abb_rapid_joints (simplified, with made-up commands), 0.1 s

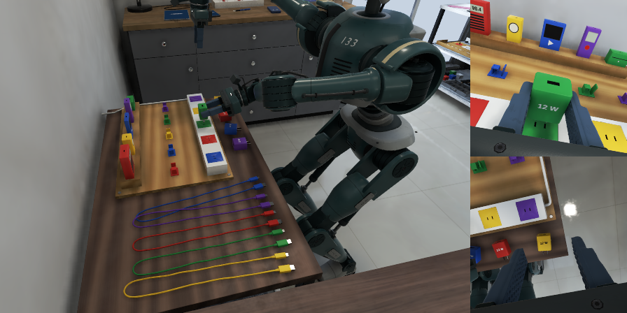R joints 134 61 -122 93 108 -92 -153, 468 -373 239, 10 1 -100, 0 -100 -1, 53. L joints 85 -12 -116 90 14 -96 -63, 502 -125 86, 97 -1 -25, -1 -100 0, 37. Torso joints 286. Base. Camera 633 794 614, -20 -76 -62, -97 25 0
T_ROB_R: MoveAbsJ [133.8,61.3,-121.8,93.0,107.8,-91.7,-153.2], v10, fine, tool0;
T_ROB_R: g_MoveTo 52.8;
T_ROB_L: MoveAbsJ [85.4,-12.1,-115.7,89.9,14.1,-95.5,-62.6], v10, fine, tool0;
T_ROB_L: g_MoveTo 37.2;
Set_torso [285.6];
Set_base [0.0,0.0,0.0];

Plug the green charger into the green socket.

T_ROB_L: MoveAbsJ [84.5,-12.3,-116.4,89.1,13.5,-95.1,-62.0], v40, fine, tool0;
T_ROB_L: g_MoveTo 0.0;
Set_base [-0.1,-0.1,0.0];
